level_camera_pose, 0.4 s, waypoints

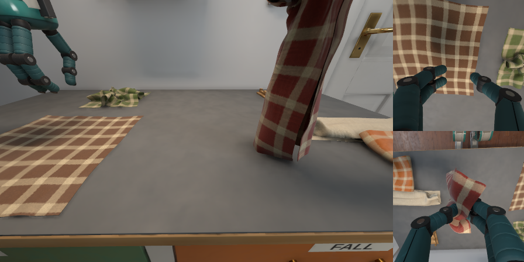R 116 -64 204, 0 100 2, -100 0 -3, 0, tips 0 -6 142, 12 8 145, -12 9 145. L -279 54 296, -1 100 0, -1 0 100, 40, tips 0 29 145, 12 -28 147, -12 -28 147. Base. Head 0 30. Camera 337, 0 50 87, 100 0 0
R529484301500600502400500497000t500500500i500500500m500500500 L430514324499600500499500600040t500500500i500500500m500500500 B500500500 E500500

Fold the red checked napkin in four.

R532484293500600501400500499000t500517491i500485493m500484492
